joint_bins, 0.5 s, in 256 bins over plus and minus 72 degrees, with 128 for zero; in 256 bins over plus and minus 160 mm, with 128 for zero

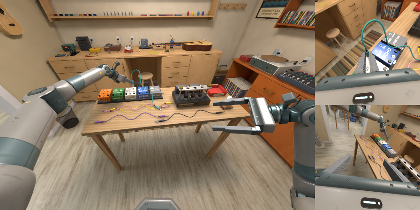R joints 16 43 20 133 -77 87 -28, 461 -249 239, 35 84 -42, 94 -32 13, 128. L joints 82 33 -82 54 -80 42 156, 933 241 128, 61 -44 -66, -59 -80 -1, 13. Torso joints 667. Camera 140 1 579, 75 2 -67, 2 -100 0

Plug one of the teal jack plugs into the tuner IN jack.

128 128 128 128 128 128 128 255 128 128 128 128 128 128 128 0 128
